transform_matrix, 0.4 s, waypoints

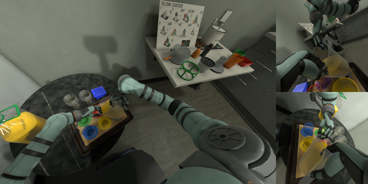R 482 -122 619, -26 -21 -94, 50 81 -32, 49, tips 12 9 105, 18 71 106, 3 71 106. L 494 -5 569, -17 -53 -83, -50 78 -39, 0, tips 13 -34 104, 18 -45 105, 4 -45 104. Base. Head -29 39. Camera 246 -41 1171, 42 -37 -83, -45 -88 17
right matrix: -0.827 0.498 -0.260 0.482 0.552 0.808 -0.209 -0.122 0.106 -0.316 -0.943 0.619; gripper: 0.049; thumb: 0.012 0.009 0.105; index: 0.018 0.071 0.106; middle: 0.003 0.071 0.106
left matrix: -0.851 -0.496 -0.171 0.494 -0.346 0.776 -0.527 -0.005 0.394 -0.389 -0.833 0.569; gripper: 0.000; thumb: 0.013 -0.034 0.104; index: 0.018 -0.045 0.105; middle: 0.004 -0.045 0.104
base: 0.000 0.000 0.000
head: -0.497 0.680

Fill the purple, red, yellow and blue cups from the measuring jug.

right matrix: -0.822 0.498 -0.276 0.483 0.559 0.796 -0.230 -0.119 0.106 -0.344 -0.933 0.623; gripper: 0.034; thumb: 0.018 0.042 0.097; index: 0.017 0.061 0.106; middle: 0.004 0.059 0.103
left matrix: -0.841 -0.506 -0.190 0.494 -0.334 0.763 -0.554 -0.005 0.425 -0.403 -0.810 0.567; gripper: 0.001; thumb: 0.016 -0.061 0.089; index: 0.016 -0.027 0.097; middle: 0.004 -0.038 0.100
head: -0.495 0.681
